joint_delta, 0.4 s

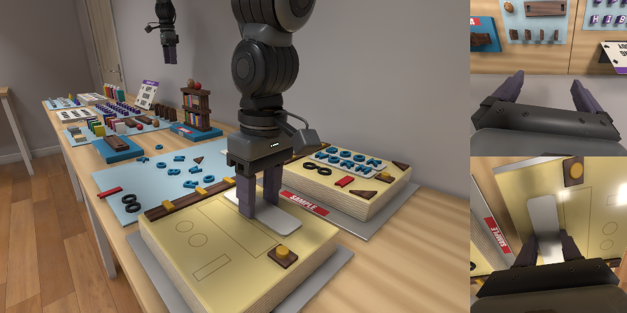R joints 68 82 -117 95 -42 -7 1, 287 -539 65, 0 0 -100, -98 -17 0, 45. L joints -48 129 19 110 -48 12 138, 430 405 267, 0 0 -100, 0 100 0, 94. Torso joints 773. Base. Camera 89 -811 287, 45 80 -39, 87 -50 -1

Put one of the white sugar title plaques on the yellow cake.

R501501501501498500500510 B500500500
